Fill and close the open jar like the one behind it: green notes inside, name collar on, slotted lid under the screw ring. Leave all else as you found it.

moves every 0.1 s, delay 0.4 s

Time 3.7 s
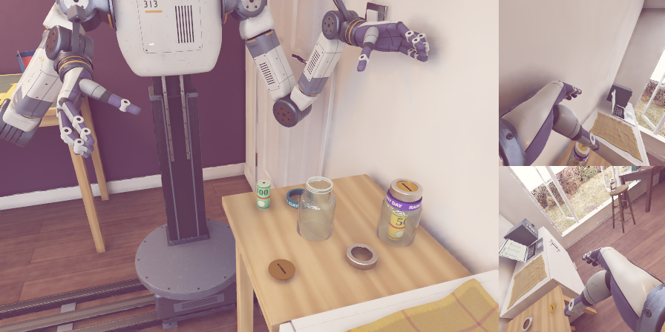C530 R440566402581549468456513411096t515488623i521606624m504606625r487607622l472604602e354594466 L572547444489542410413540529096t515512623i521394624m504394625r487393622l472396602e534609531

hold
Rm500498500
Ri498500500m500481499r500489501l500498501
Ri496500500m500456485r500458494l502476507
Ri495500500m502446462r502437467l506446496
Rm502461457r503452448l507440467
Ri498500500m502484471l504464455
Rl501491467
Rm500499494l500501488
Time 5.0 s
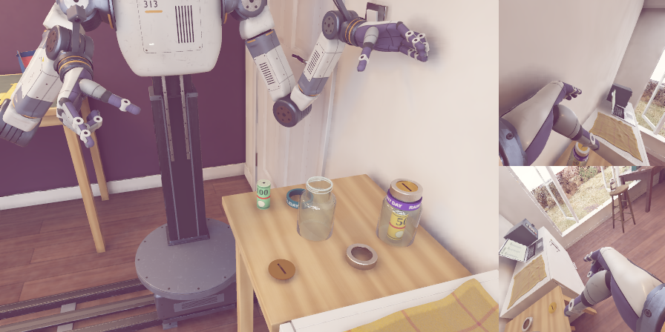C530 R440566402581549468456513411071t515488623i515605624m506543578r490540571l478538564e354594466 L572547444489542410413540529096t515512623i521394624m504394625r487393622l472396602e534609531

R492533516502501511500t500513500i500486500 L467523493502507505500
R491541519503501513500t500507500i500493500 L460528491502509507500
R491544520503501514500t501522498i501480498m500500498r500501498l500501498e487503516 L458529491501509507500e473511515
R491543520503501515500t500506500i500493500m500501500r500501500l500501500e488501515 L460528492501508507500e483507524
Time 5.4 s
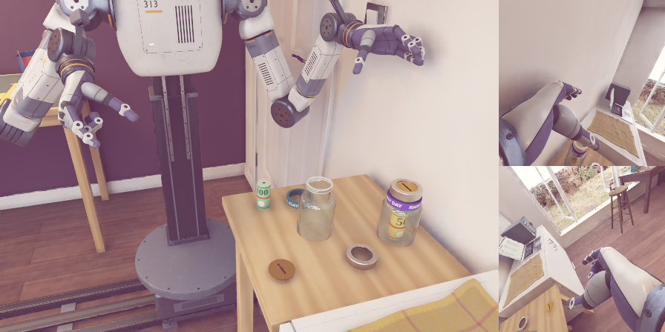C530 R439569403579552468456512411052t515501624i515593625m506543574r490540566l479539560e353594467 L569549444486541410413538531096t515512623i521394624m504394625r487393622l472396602e532610532

R491544520503501515500t501520497i501481497m500500498r500501498l500500499e491503515 L459530492502508507500e488504527
R492542520503501514500t499492501i499509501m500500501r500500501l500499501e494504514 L459530491502509507500e493502528
R493538518503501513500 L458530491501509507500e492502524
R494530513503501510500l500500501 L458531491502509507500e497500523
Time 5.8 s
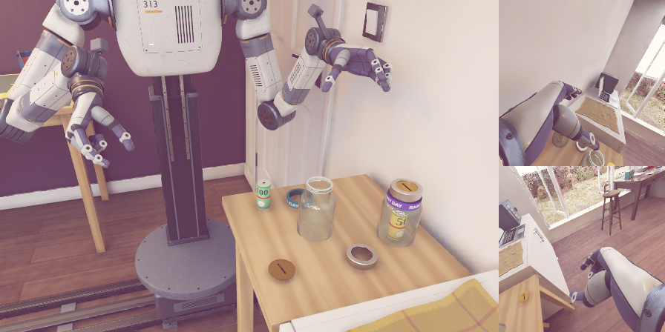C530 R435587411567567469453507412025t516519624i516574625m506543573r490540565l479540558e348596474 L552561440472541413414530542096t515512623i521394624m504394625r487393622l472396602e522614536

R496520508502500507500 L459531491502509507500e493500518
R498510505 L459530491502509507500e496499516
L459529491501509507500e497499513
R500500500 L459530491501509507500e494500509
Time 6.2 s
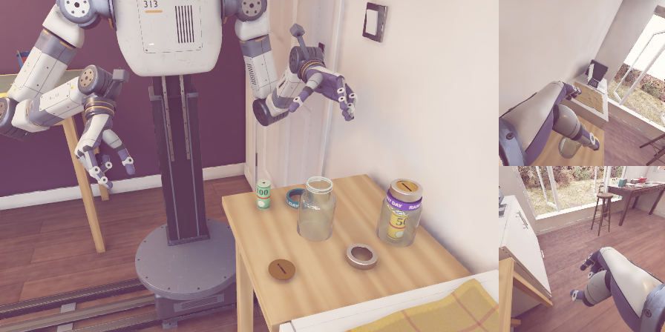C530 R431604419552580471451501413032t515515625i515579626m506544574r490540566l479539559e345597480 L534573437457540419417520553096t515512623i521394624m504394625r487393622l472396602e518616547

L459530491502509507500e492501506
L461528491502508507500e501499504
L465526492502507506500e503499503
L472521494501506505500
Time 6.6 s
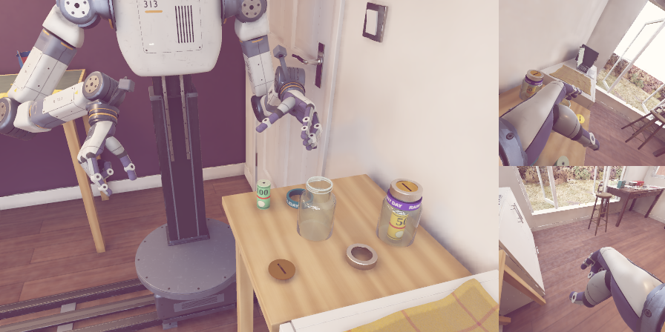C530 R430608421549583473451500413035t515512625i515581626m506544574r490540566l479539560e345598481 L516586433443536426424510564096t515512623i521394624m504394625r487393622l472396602e515616554

L481513496501504503500
L490507498
L497502500500501500500
hold
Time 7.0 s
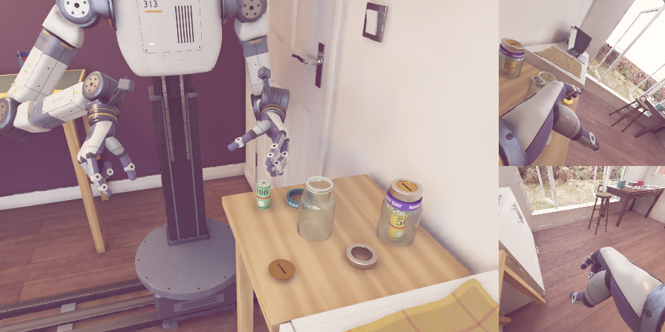C530 R430608421549583473451500413035t515512625i515581626m506544574r490540566l479539560e345598481 L500597430432532434431502572096t515512623i521394624m504394625r487393622l472396602e514615556

L501500500
hold
B500500501
B500500508
